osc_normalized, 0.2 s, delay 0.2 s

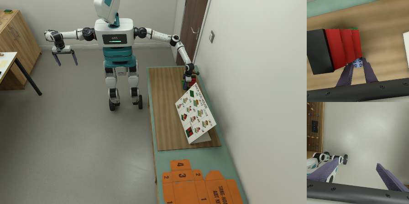R 303 -402 333, 0 0 -100, 0 -100 0, 128. L 362 647 38, 0 0 -100, 100 -7 0, 30. Base. Camera 1556 174 1336, -62 8 -78, 9 100 3

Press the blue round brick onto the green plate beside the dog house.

[0.000, 0.000, 0.000, 0.000, 0.000, 0.000, -1.00, 0.000, 0.000, -0.050, 0.000, 0.000, 0.000, 0.99, 0.000, 0.000, 0.000]
